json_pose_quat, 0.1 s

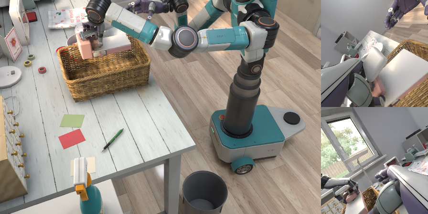R 560 -62 988, 68 70 -21, 73 -64 22, 93, tips 15 -10 122, 21 103 119, 4 105 123, -13 105 119, -28 101 98. L 734 64 960, 12 3 -99, -19 98 0, 47, tips 16 -17 122, 20 -78 123, 4 -79 122, -12 -79 120, -28 -96 102. Camera 664 1208 1670, -11 -70 -70, -99 17 -1
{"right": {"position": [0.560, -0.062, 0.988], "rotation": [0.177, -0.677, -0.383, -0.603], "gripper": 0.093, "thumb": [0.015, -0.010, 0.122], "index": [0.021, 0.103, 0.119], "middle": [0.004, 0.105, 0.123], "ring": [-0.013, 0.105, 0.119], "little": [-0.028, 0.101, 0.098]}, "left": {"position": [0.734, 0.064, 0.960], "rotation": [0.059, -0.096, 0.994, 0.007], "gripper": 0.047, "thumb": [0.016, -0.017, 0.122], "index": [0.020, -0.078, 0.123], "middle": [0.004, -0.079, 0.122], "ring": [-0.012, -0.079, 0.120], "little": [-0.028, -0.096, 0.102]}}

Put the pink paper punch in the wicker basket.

{"right": {"position": [0.560, -0.063, 0.988], "rotation": [0.176, -0.677, -0.383, -0.603]}, "left": {"position": [0.733, 0.062, 0.963], "rotation": [0.059, -0.095, 0.994, 0.007], "gripper": 0.032, "thumb": [0.014, -0.045, 0.113], "index": [0.020, -0.060, 0.120], "middle": [0.004, -0.075, 0.121], "ring": [-0.012, -0.075, 0.119], "little": [-0.027, -0.093, 0.103]}}
